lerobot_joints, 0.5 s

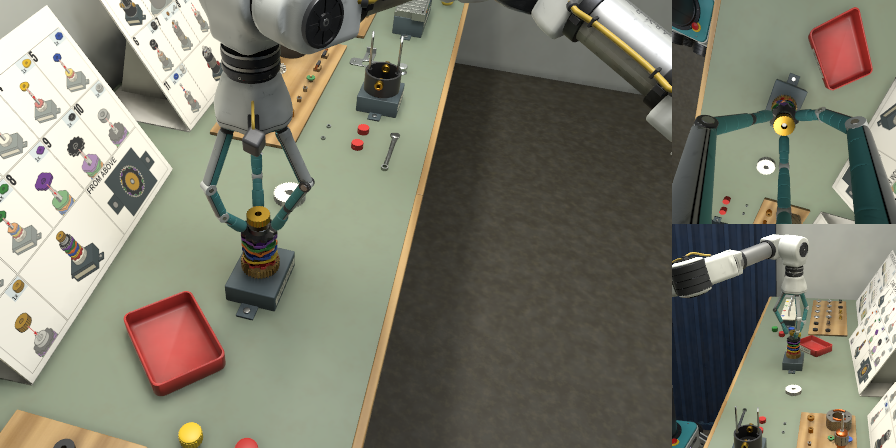R joints 118 34 -96 99 107 -93 70, 619 -117 127, 0 0 -100, 100 -9 0, 36, tips 0 -24 199, 21 12 199, -21 12 200. Torso joints 252. Base. Camera 377 392 643, 19 -70 -68, -95 -31 5
{"j1.pos": 117.9, "j2.pos": 34.1, "j3.pos": -96.2, "j4.pos": 99.0, "j5.pos": 107.4, "j6.pos": -92.9, "j7.pos": 69.6, "grip.pos": 20, "thumb_x.pos": 0.0, "thumb_y.pos": -24.3, "thumb_z.pos": 199.1, "index_x.pos": 20.9, "index_y.pos": 12.3, "index_z.pos": 199.3, "middle_x.pos": -20.7, "middle_y.pos": 12.1, "middle_z.pos": 199.6, "t1.pos": 251.7, "forward.pos": 0.0, "left.pos": 0.0, "turn_left.pos": 0.0}

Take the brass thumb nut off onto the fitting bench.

{"j1.pos": 122.7, "j2.pos": 33.4, "j3.pos": -102.5, "j4.pos": 98.9, "j5.pos": 110.9, "j6.pos": -88.7, "j7.pos": 137.2, "grip.pos": 20, "thumb_x.pos": 0.0, "thumb_y.pos": -23.7, "thumb_z.pos": 199.0, "index_x.pos": 20.9, "index_y.pos": 12.5, "index_z.pos": 199.2, "middle_x.pos": -20.6, "middle_y.pos": 12.2, "middle_z.pos": 199.5, "t1.pos": 250.9, "forward.pos": 0.0, "left.pos": 0.0, "turn_left.pos": 0.0}
